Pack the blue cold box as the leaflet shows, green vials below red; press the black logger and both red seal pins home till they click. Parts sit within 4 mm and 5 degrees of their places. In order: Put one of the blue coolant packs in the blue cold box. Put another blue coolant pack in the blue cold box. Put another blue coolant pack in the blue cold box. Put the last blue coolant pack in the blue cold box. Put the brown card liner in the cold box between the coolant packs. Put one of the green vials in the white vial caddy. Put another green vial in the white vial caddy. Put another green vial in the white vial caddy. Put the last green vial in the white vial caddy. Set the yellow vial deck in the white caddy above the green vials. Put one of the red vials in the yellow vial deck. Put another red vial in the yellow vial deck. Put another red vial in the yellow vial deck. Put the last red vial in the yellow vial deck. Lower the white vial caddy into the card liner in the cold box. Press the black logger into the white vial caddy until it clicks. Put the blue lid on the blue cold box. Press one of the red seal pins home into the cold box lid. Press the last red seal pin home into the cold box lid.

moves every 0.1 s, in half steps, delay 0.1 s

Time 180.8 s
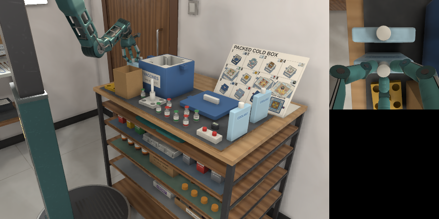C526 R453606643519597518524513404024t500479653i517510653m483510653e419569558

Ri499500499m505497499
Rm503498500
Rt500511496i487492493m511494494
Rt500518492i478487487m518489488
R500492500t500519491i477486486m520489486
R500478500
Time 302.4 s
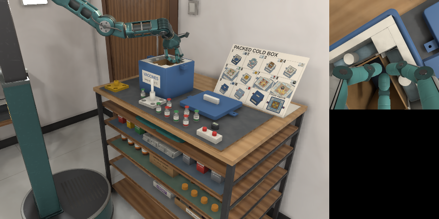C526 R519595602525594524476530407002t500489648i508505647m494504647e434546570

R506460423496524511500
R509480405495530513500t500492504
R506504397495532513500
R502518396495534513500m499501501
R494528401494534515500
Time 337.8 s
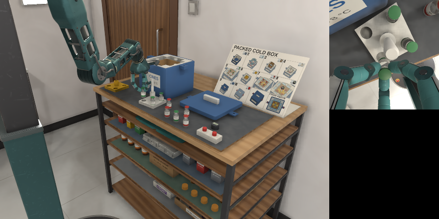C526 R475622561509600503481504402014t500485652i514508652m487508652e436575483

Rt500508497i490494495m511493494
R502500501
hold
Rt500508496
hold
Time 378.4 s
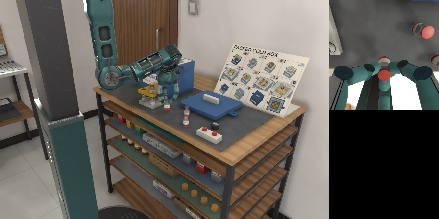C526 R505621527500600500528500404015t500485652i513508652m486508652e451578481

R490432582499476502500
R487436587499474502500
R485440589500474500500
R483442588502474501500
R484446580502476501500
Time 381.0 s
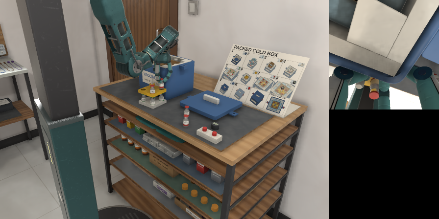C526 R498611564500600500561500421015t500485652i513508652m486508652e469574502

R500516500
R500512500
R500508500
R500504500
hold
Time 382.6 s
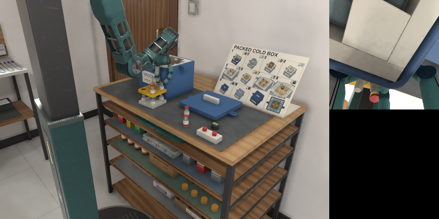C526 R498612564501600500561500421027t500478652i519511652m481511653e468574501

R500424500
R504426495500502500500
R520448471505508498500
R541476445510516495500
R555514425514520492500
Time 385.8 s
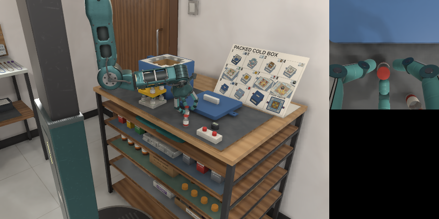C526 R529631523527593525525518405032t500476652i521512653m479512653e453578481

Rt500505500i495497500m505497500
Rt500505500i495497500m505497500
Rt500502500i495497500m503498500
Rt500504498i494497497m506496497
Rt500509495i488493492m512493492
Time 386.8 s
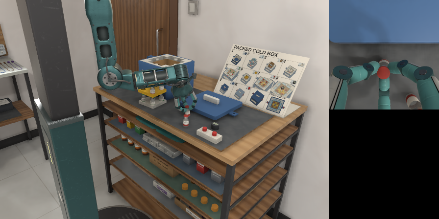C526 R529631523526593525525518405015t500483652i514508651m487508652e453578481

R480438524493498508500
R467426541490498509500
R457426554491498507500
R451432565495498507500
R447436570499498504500
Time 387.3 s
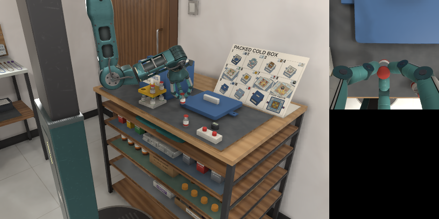C526 R522616531521596519525513404015t500483652i514508651m487508652e453578482

R445440571499498502500
R441442569i487491493m513491492
R440446571502496501500i487491493m513491492
R437452572i487491493m513491492
R435460573i487491492m513491492
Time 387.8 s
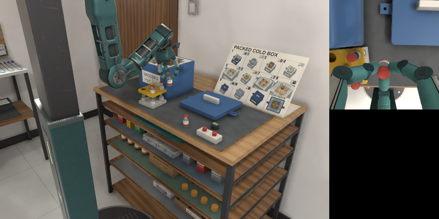C526 R507600549520596518527512405015t500483652i514508652m487508652e456578485

R432470576502498501500t500513493i487491492m513491492
R433494573i487490492m513491492
R439528564i487490493m513490492
R453550550i487490493m513490492
R472556532i487490493m513490492
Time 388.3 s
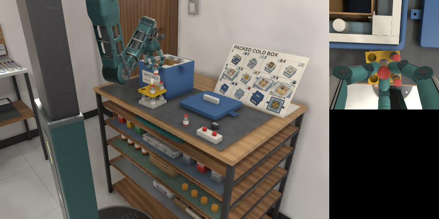C526 R489596568520596519528513405015t500483652i514508652m487508652e457578491

R489546517i487490492m513490492
R496530509i487490492m513490492
R498516506500502500500i487490492m513490492
R499508502i487490492m513490492
Ri487490492m513490492
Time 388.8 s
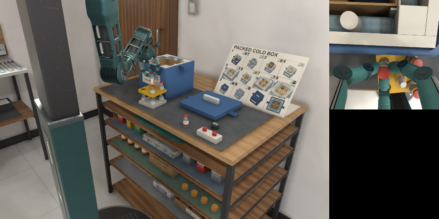C526 R485606574519596519528513405015t500483652i514508652m487508652e455578490

Ri487490492m513490492
Ri487490492m513490492
Ri488489492m513490492
Ri488489492m513490492
R500506500499500502500i488489492m512490492
R501514498499500504500i488489492m512490492
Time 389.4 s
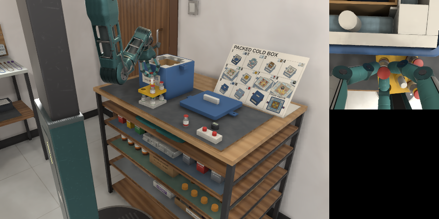C526 R485607574519596519527513405015t500483652i514508652m487508652e455578490

R503520499i488489492m512490492
R501522498499500502500i488489492m512490492
R500522500i488489492m512490492
R500520500i488489492m512489492
R500516500i488489492m512489492
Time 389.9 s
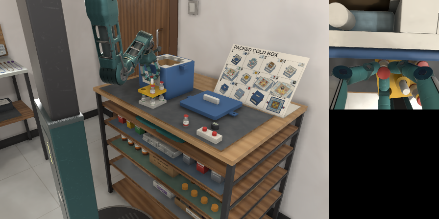C526 R486612574518597518527513405015t500483652i514508652m487508652e455578489

R500514500i488489492m512489492
R500514500i488489492m512489492
R500510500i488489492m512489492
Ri488489492m512489492
Ri488489492m512489492
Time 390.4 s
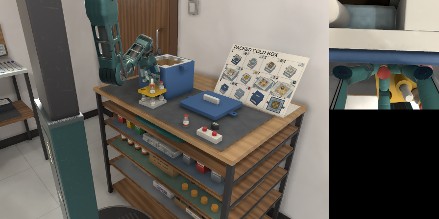C526 R486615574518597518527513405015t500483652i514508652m487508652e454578488

Ri488489492m512489492
Ri488489492m512489492
R500502500i489489492m512489492
Rt500507497i494494496m506494496
R500500500t500501500i499500500m501500500
Rt500499500i501500500m499501500
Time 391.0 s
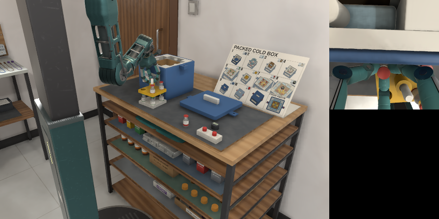C526 R486615574518597518527513405015t500483652i514508651m487508652e454578488

R500498500t500499500i501501500m498501500
Rt500498500i501501500m498501500
R500500500t500498500i502501500m498501500
R500494500t500494500i505503500m494503500
R500480500t500495500
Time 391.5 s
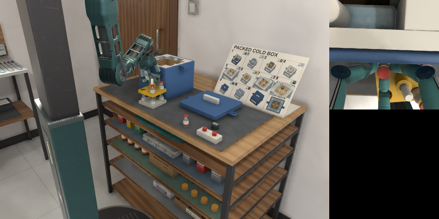C526 R486615574518597518527513405021t500480652i516509652m484509652e454578488

R500460500
R500444500
R505436491499502502500m499501500
R515434474497504503500
R529452449496508505500i501500500
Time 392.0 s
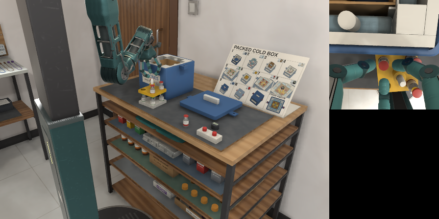C526 R486604573517597518527513404032t500475652i521512652m479512652e456578491

R544484425493510508500
R554510412492512510500
R557522409493512508500
R557528409493512508500
R556532410491512507500
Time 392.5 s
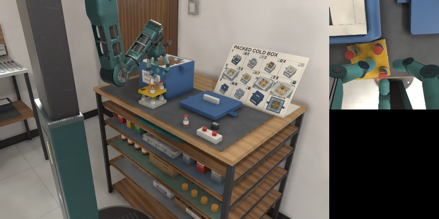C526 R497600554512599512517510402032t500475652i521512652m479512652e456578486

R554536412491512507500
R554536412493514506500
R552536411493514506500
R551536408493514506500
R551536408493512506500
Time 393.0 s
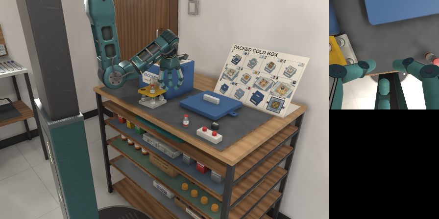C526 R510608532507600506506506400032t500475652i521512652m479512652e454578482

R549536407493512506500
R544532414494512504500
R539528423496512505500
R530522439497508503500
R520514460497504501500
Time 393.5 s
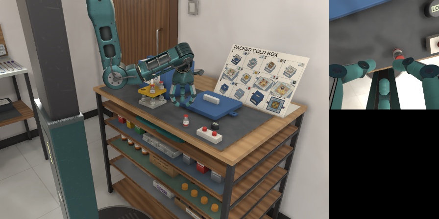C526 R523618507501600502494502400032t500475652i521512652m479512652e458578482

R511508478497502501500
hold
hold
hold
R500510500498500499500
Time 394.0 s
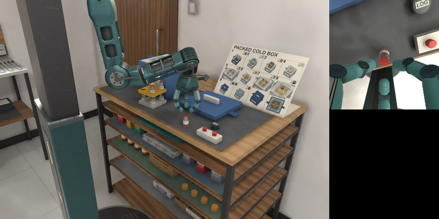C526 R526620501500600500491500400032t500475652i521512652m479512652e461578481

R500522500499500497500
R500534500
R500538500
R500534500
R500526500
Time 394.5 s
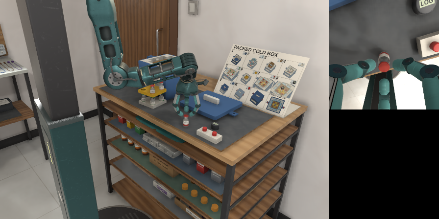C526 R526627501500600500491500400032t500475652i521512652m479512652e459578481

R500516500
R500510500
hold
hold
hold
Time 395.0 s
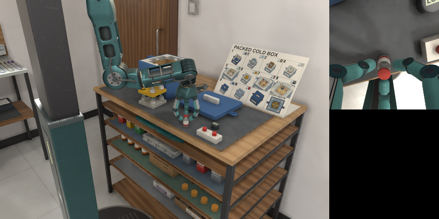C526 R526631501501600500491500400032t500475652i521512652m479512652e458578481

Rt500505500i497498500m504498500
hold
Rt500505500i496498500
Rt500505500i496498500m504498500
Rt500505500i496498500m504498500
Rt500505500i496498500m504498500
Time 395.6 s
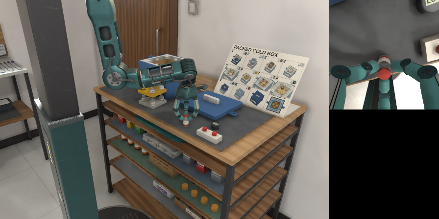C526 R526631501501600500491500400023t500481652i518510652m483510652e458578481

Rt500505500i496498500m504498500
Rt500501499i499499499m501499499
Rt500505497i493496496m507496496
Rt500510494i487493492m513492492
Rt500513493i484491491m516491491
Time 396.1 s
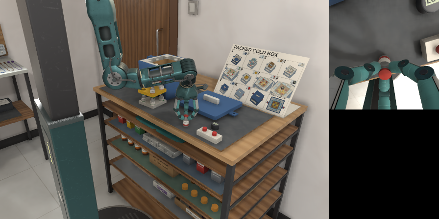C526 R526631501501600500491500400016t500485652i515508652m486508652e458578481

hold
R500494500t500512494
R499482502
R489464511
R472446528500498500500
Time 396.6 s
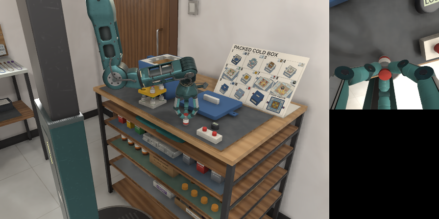C526 R526628501501600500491500400014t500486652i514508651m486508652e458578481

R450442545
R436448559499496502500
R428458564499496502500
R425466565500496500500
R421470566502496501500
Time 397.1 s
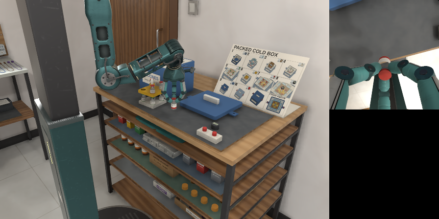C526 R511615514501600499494499400014t500486652i514508651m486508652e451578481

R419474565502494501500
R421476566502494501500
R420478568502494501500
R423480571501494503500
R426482574501494503500
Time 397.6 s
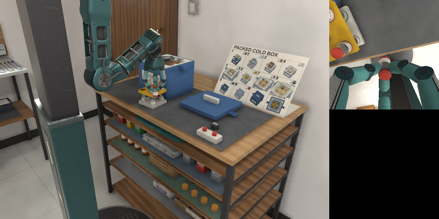C526 R490608532501600499500499400014t500486652i514508651m486508652e444578475

R438486583
R452492591502496501500
R467498590
R482502579
R492504559
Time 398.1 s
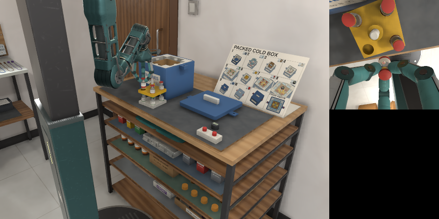C526 R476606554501600499503499400014t500486652i514508651m486508652e452578481

R496504537
R498504521
R498502510
hold
hold
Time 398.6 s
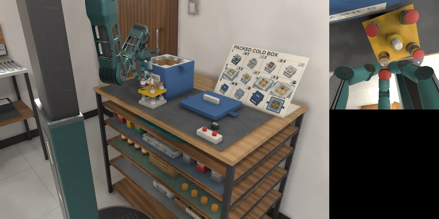C526 R475607562500600500503500400014t500486652i514508651m486508652e454578488

hold
R502510501498500499500
R501520503497500501500
R501524503
R502522501
R501520498
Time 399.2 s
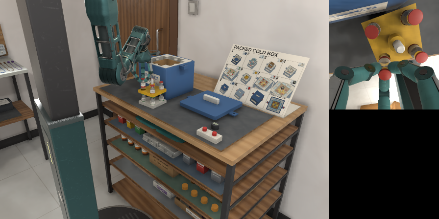C526 R475611562500600499503499400014t500486652i514508651m486508652e454578488

R500518500
R500514500
R500510500
hold
hold
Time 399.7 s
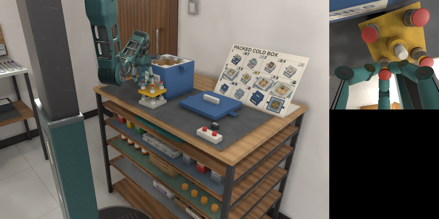C526 R475615562500600499503499400014t500486652i514508651m486508652e454578487

hold
Rt500506497i493496496m508495496
Rt500501500i499500500m501500500
Rt500499500i501500500m499500500
Rt500498500i501501500m499501500
Rt500498499i502501499m498501499
R500498500t500497500i502501500m498501500
R500488500t500495500i504502500m496502500
R500474500t500495501i503502501
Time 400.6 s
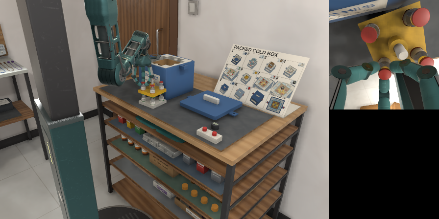C526 R475615562500600499503499400020t500482652i517510651m484509652e454578487

R506452500498498499500
R516434502500494500500
R537440504502488501500t500499500
R555460502501482498500
R551478503501484498500t500499500
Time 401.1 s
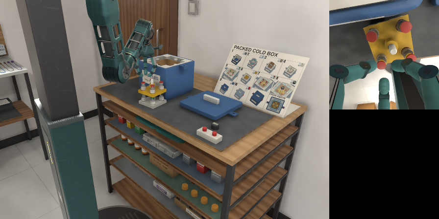C526 R481602562500600500509500400028t500477652i519511652m480511652e457577493

R534490500500490500500
R515498500500494500500
R504500500500498500500
hold
hold
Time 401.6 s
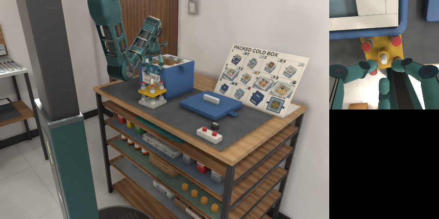C526 R487600562500600500516500401029t500477652i519511652m480511652e461576497

R499510502
R499522502
R500532500
R500538500
R500534500
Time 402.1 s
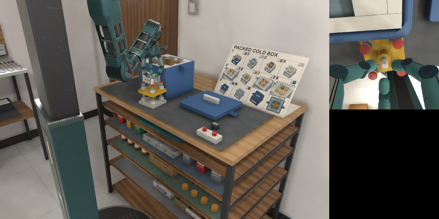C526 R487605563501600500516500401029t500477652i519511652m480511652e460577495

R500526500
R500518500
R500510500
hold
hold
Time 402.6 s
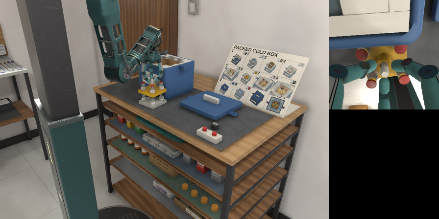C526 R487610563501600500516500401029t500477652i519511652m480511652e458577493

hold
Rt500505500i496498500m503498500
hold
Rt500505500
Rt500505500i496498500m503498500
Rt500505500i496498500m503498500
Rt500505500i496498500m503498500
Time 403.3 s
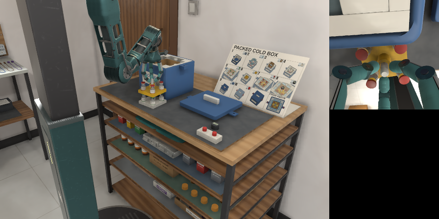C526 R487610563501600500516500401019t500483653i516509652m484509652e458577493

Rt500505500i496498500m503498500
Rt500505500i496498500m503498500
Rt500500499i499500500m504498501
Rt500505498i494497497m505497498
Rt500513493i484491490m515492491
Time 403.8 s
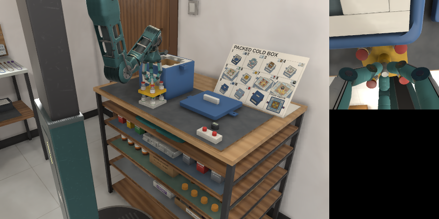C526 R487610563501600500516500401011t500487653i512507653m487508653e458577493

Rt500520489i477487484m522487484
R500494500t500515492i482489488m517490488
R498484499
R492468503t500515491i481489487m518489487
R482454508t500517490i479488485m521488485
R469440514501498503500t500519488i477486483m523487483
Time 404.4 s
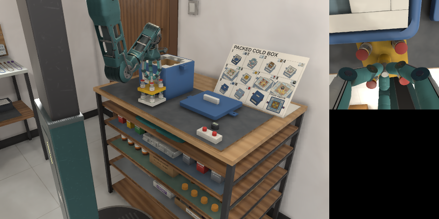C526 R486606563501600500516500401008t500489652i511506652m488507652e459577494

R457428522t500520488i476486482m524486482
R449420532500498500500
R444416540
R439416545500498500500
R437416551
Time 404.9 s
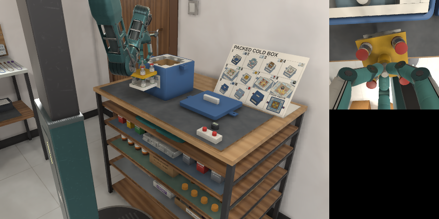C526 R473586571500600501518500402007t500490652i511506652m488507652e460574505

R440418554499496502500
R443418557
R461420562
R487420572500502500500
R526436570500504500500
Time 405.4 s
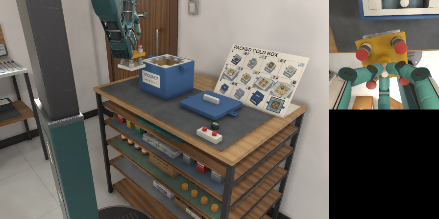C526 R460565586500600500519500402007t500490652i511506652m488507652e458563529

R565460564500506500500
R596482552502508501500
R608494542502510501500
R611502535502510501500
R611508530503510499500
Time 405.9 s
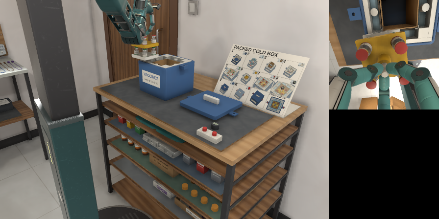C526 R480558601499600499512499401007t500490652i511506652m488507652e468551542

R601510527503508499500
R588510522501508498500
R567508515501506498500
R544506509503504499500
R525502503
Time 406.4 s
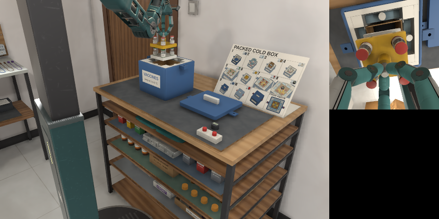C526 R502561608500600499506499400007t500490652i511506652m488507652e481544543

R510498502
hold
R500498500
hold
hold
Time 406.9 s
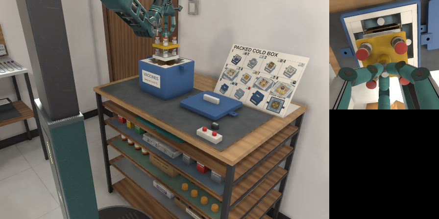C526 R505562608500600500505500400007t500490652i511506652m488507652e482543543

R501498498
hold
R500496496
hold
hold
hold
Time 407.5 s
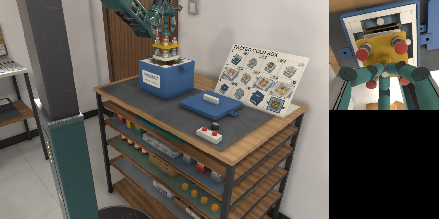C526 R505562608500600500505500400007t500490652i511506652m488507652e482544543

R500502494507500498500
R500506489514502497500
R500510485516502498500
R498510484514500497500
R497508490510500497500
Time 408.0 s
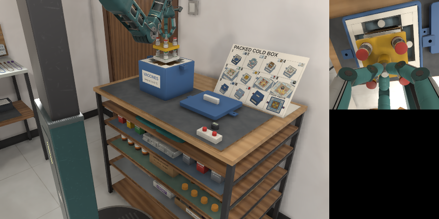C526 R505563606502600509504509401007t500490652i511506652m488507652e481549539

R499506497
hold
hold
hold
Rt500519489m525486482
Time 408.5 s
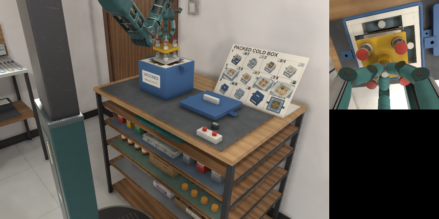C526 R505565606503599512504512401007t500490652i511506652m488507652e480552536

hold
R499502497504500501500
R497506497504498501500
R498508495
R500506496503500499500
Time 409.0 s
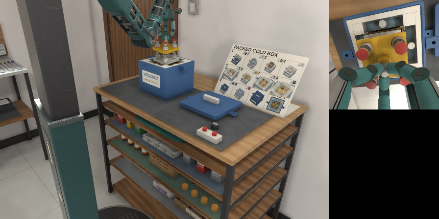C526 R504566605502599514505514401007t500489652i511506652m488507652e480553535

R500504494
R499500491
R500500489
R499502491
R498506495
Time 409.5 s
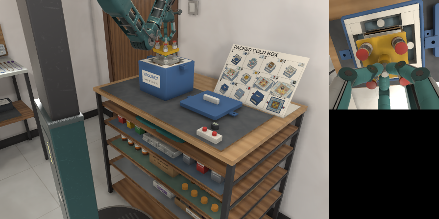C526 R505567603502599515505515401007t500489652i511506652m488507652e480555533

R499508497
R499508502497500501500
R500508504
R500506506497500501500
R500506504496500500500
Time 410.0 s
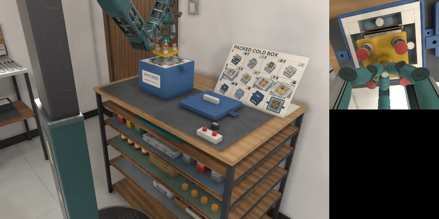C526 R504570604502599513505513401007t500489652i510506652m488507652e479555532

R500506506
R500508506496500499500
R500506506494500500500
R500506506
R500506506496500500500
